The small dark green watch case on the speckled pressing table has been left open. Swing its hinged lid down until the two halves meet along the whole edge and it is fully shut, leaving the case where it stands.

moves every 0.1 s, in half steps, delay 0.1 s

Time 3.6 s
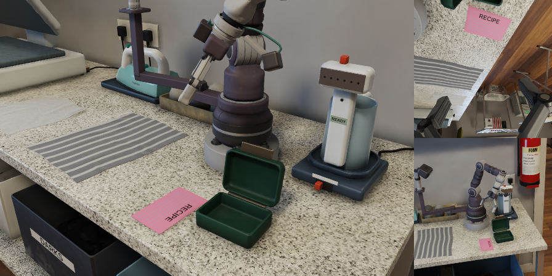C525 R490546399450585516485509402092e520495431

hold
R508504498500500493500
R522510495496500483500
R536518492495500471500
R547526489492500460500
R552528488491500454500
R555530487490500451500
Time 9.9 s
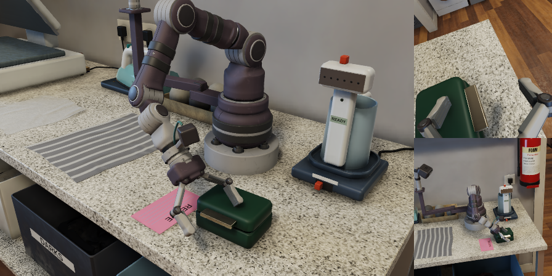C525 R501588369554565446429500429092e484520419

hold
hold
hold
hold
R497488498
R495460497
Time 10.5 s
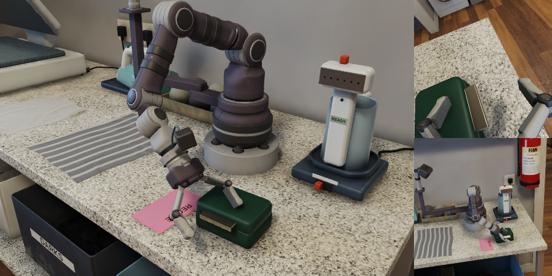C525 R501589369555565447429503430092e483522418

R488420497
R479388496496500502500
R467378496
R462388497
R469420500
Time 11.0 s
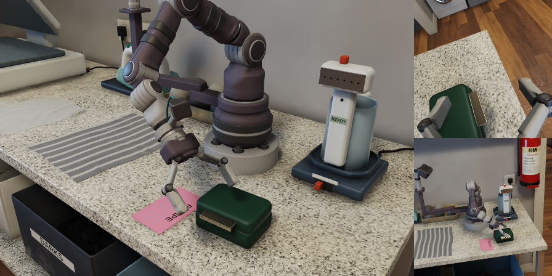C525 R498576369553565446428500430092e486513423

hold
hold
hold
hold
hold
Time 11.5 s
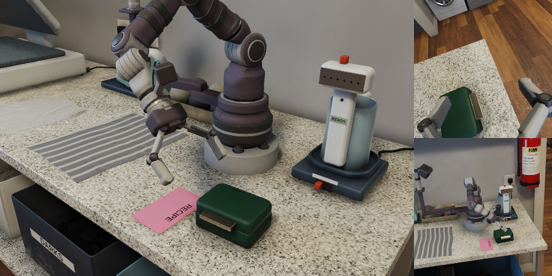C525 R494566369553565446429500430092e486510426

hold
hold
hold
hold
hold
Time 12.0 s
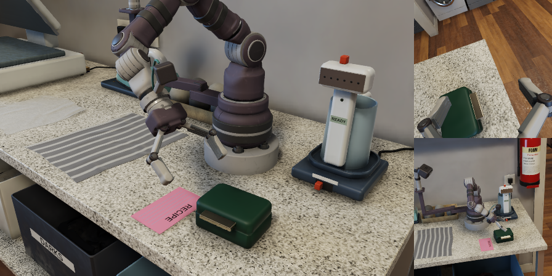C525 R494566369553565446429500430092e486510426

hold
hold
hold
hold
hold
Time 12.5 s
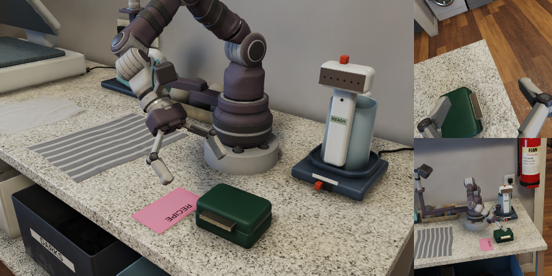C525 R494566369553565446429500430092e486510426

done
